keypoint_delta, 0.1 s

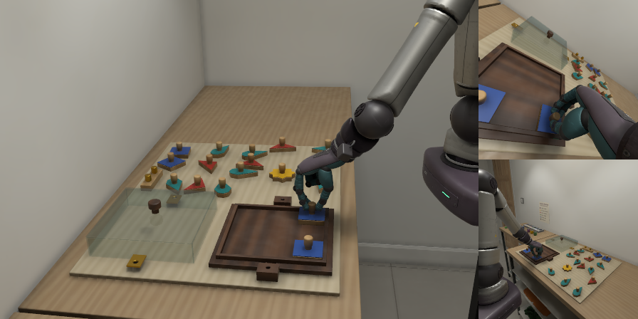R 138 566 1043, -3 100 -1, -90 -3 44, 11, tips 15 32 124, 25 58 126, 6 57 125, -10 42 56, -22 42 51. Base. Camera 626, -2 40 92, 100 4 0

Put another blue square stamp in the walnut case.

R499493501511501495491500505t500492500i500509500m500509500r500499501l500500500 B500500500
